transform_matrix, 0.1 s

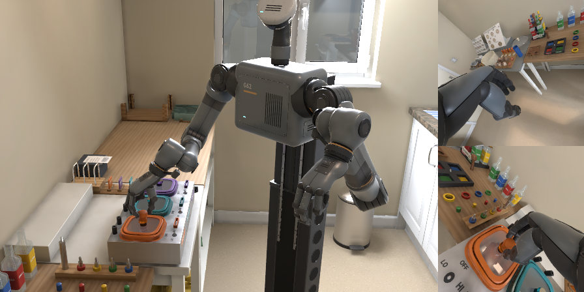R 504 -175 1012, 0 2 -100, 89 -45 0, 24, tips 16 26 124, 25 67 125, 6 67 124, -13 42 60. L 454 436 1240, 0 -1 -100, -100 -1 0, 36, tips 17 -20 124, 26 -73 124, 6 -73 124, -13 -40 67. Base. Camera 1254 956 1767, -65 -67 -36, -72 69 1
right matrix: 0.448 0.894 0.004 0.504 0.894 -0.448 0.016 -0.175 0.016 -0.004 -1.000 1.012; gripper: 0.024; thumb: 0.016 0.026 0.124; index: 0.025 0.067 0.125; middle: 0.006 0.067 0.124; ring: -0.013 0.042 0.060
left matrix: 0.006 -1.000 0.000 0.454 -1.000 -0.006 -0.006 0.436 0.006 0.000 -1.000 1.240; gripper: 0.036; thumb: 0.017 -0.020 0.124; index: 0.026 -0.073 0.124; middle: 0.006 -0.073 0.124; ring: -0.013 -0.040 0.067
base: 0.000 0.000 0.000

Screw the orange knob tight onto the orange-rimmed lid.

right matrix: 0.525 0.851 0.006 0.504 0.851 -0.525 0.004 -0.174 0.006 0.004 -1.000 1.012; gripper: 0.026; thumb: 0.016 0.025 0.124; index: 0.025 0.069 0.125; middle: 0.006 0.068 0.124
left matrix: 0.006 -1.000 0.000 0.455 -1.000 -0.006 -0.007 0.436 0.007 0.000 -1.000 1.239; gripper: 0.037; thumb: 0.016 -0.021 0.124; middle: 0.006 -0.074 0.124
